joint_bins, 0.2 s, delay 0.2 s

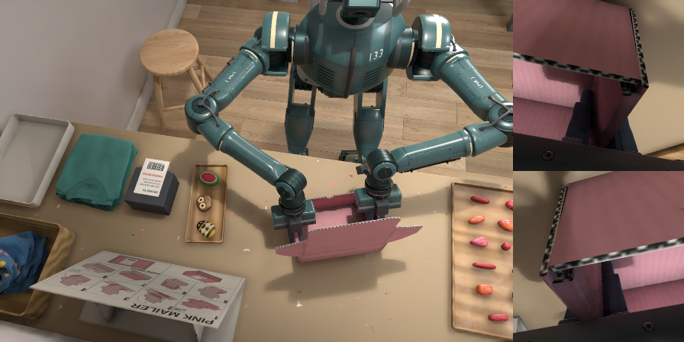R joints 95 34 -98 93 -103 70 -131, 564 -123 21, 36 8 -93, -23 97 0, 9. L joints 102 27 -103 104 -107 80 -88, 511 92 36, 41 9 -91, -22 98 0, 15. Torso joints 245. Base. Camera 892 -121 1114, -43 -11 -90, -10 99 -7

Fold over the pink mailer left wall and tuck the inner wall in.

128 128 128 128 128 128 128 20 128 127 128 127 128 129 129 19 128 128 128 128
